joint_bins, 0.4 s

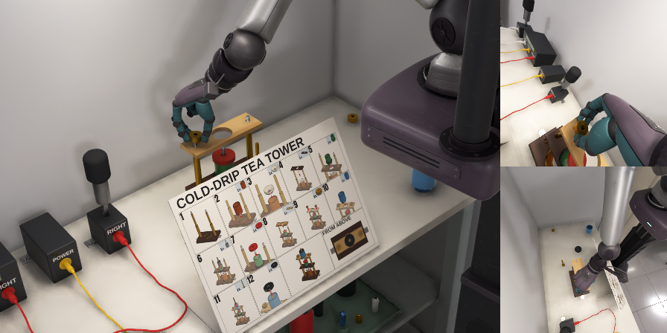R joints 7 60 37 109 42 -28 -67, 519 218 276, 0 0 -100, 91 42 0, 20, tips 14 27 124, 24 62 126, 6 62 125, -10 43 56, -22 41 51. Torso joints 936. Base. Camera -546 1045 1170, 60 -55 -59, -70 -71 -5

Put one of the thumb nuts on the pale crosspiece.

128 125 127 129 130 130 128 13 128 129 128 128 128 128 128 128 128 128 128 128 128 128 128 128 128 128 128
